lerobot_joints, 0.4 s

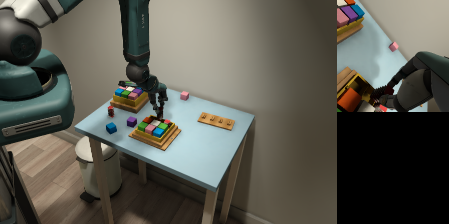R joints -23 58 122 -38 -14, 479 189 105, 8 -12 -99, 83 56 0, 8, tips 16 29 125, 16 61 126, 7 43 69. Torso joints 816. Base. Camera 103 -634 743, 36 72 -59, 90 -44 2
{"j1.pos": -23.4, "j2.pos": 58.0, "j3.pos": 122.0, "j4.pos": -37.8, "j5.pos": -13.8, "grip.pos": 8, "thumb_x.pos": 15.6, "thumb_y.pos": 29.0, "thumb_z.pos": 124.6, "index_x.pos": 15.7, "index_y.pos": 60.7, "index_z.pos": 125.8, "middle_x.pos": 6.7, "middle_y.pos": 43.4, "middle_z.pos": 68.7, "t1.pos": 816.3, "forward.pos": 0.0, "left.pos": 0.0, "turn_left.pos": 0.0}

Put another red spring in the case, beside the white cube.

{"j1.pos": -23.3, "j2.pos": 65.5, "j3.pos": 117.2, "j4.pos": -40.4, "j5.pos": -13.2, "grip.pos": 0, "thumb_x.pos": 15.5, "thumb_y.pos": 32.1, "thumb_z.pos": 123.5, "index_x.pos": 15.8, "index_y.pos": 57.7, "index_z.pos": 124.8, "middle_x.pos": 6.6, "middle_y.pos": 43.3, "middle_z.pos": 69.2, "t1.pos": 816.3, "forward.pos": 0.0, "left.pos": 0.0, "turn_left.pos": 0.0}
